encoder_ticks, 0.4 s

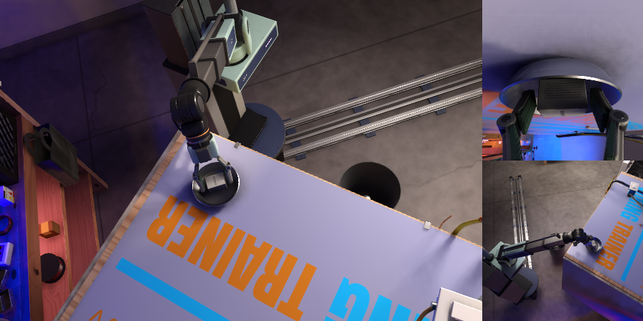R joints 59 123 148 148 9 -89 -13, 468 -635 1367, 42 -40 -81, 69 72 0, 66. Torso joints 646. Base. Camera 921 -912 2446, -35 30 -89, 85 51 -16
2723,3452,148,148,2151,1037,1900,66,646,0,0,2048

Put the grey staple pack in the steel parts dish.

2727,3485,152,152,2153,1005,1902,66,646,0,0,2048
